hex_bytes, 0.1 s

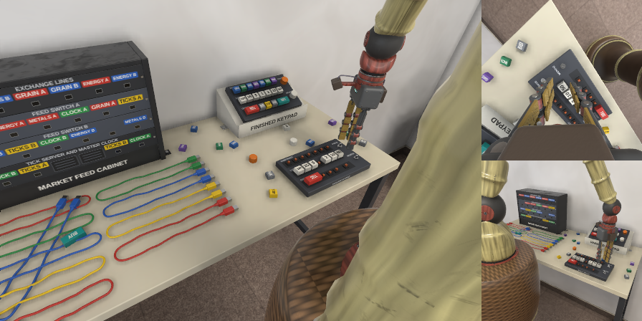R 335 478 673, -1 100 -1, -6 -1 -100, 36. Base. Camera 570, 2 65 76, 100 -3 0

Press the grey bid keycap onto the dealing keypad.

8C96E08297FC802945B95800800800
